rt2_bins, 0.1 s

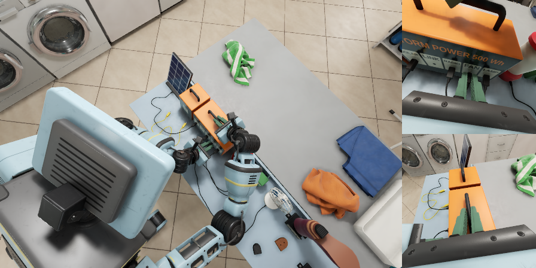R 667 -31 805, 18 75 -63, 98 -13 12, 10. L 582 -69 703, 75 -10 -65, -13 -99 0, 10. Base. Camera 371 -185 1685, 22 18 -96, 69 -72 2

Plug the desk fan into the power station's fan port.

0 128 128 128 128 128 128 254 130 128 128 128 128 128 254 128 128 128
